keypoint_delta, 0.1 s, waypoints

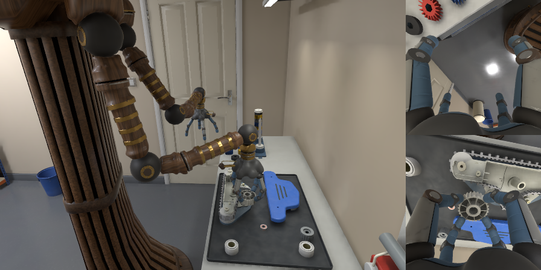R 156 655 923, 0 100 -1, 70 1 71, 70, tips 0 -44 178, 45 0 178, 0 45 178, -45 0 178. L -47 632 1651, 0 100 0, 17 0 -99, 195, tips 0 110 179, 110 0 179, 0 -110 179, -110 0 179. Base. Camera 775, -2 37 93, 100 6 0

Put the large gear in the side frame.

R469500590509501514495499486t500515495i479500492m500478492r521500492 L500500499501499501501499501 B500500500
